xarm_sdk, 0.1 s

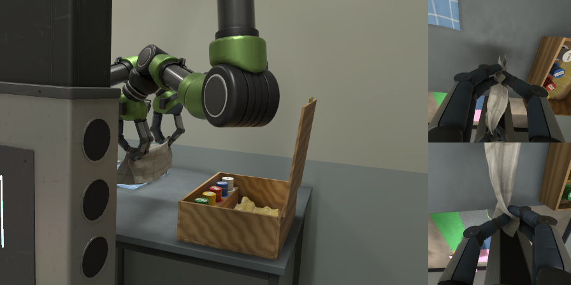R 261 47 987, 0 0 -100, 5 -100 0, 0, tips 0 10 139, 12 21 145, -12 21 145. L 454 43 988, 0 0 -100, 5 -100 0, 0, tips 0 7 141, 12 -6 144, -12 -5 145. Base. Camera -559 -487 1200, 92 35 -18, 36 -93 5
right.set_servo_cartesian([260.8, 47.1, 986.9, -179.7, 0.1, 2.7])
right.set_gripper_position(0)
right.move_thumb(0.0, 9.7, 139.0)
right.move_index(11.5, 21.3, 145.2)
right.move_middle(-11.5, 20.9, 145.0)
left.set_servo_cartesian([453.6, 43.1, 987.5, -179.9, 0.2, 2.6])
left.set_gripper_position(0)
left.move_thumb(0.0, 6.9, 141.1)
left.move_index(11.5, -5.5, 143.8)
left.move_middle(-11.5, -4.7, 145.4)
base.move(0.0, 0.0, 0.0)

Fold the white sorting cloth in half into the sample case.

right.set_servo_cartesian([260.7, 48.8, 987.0, -179.8, 0.1, 2.8])
right.move_thumb(0.0, 20.4, 132.3)
right.move_index(11.5, 5.4, 139.9)
right.move_middle(-11.5, 6.6, 140.4)
left.set_servo_cartesian([453.7, 45.0, 987.4, -179.9, 0.2, 2.7])
left.move_thumb(0.0, -7.4, 133.7)
left.move_index(11.5, 6.4, 137.8)
left.move_middle(-11.5, 11.3, 136.8)
base.move(0.0, -36.8, 0.0)
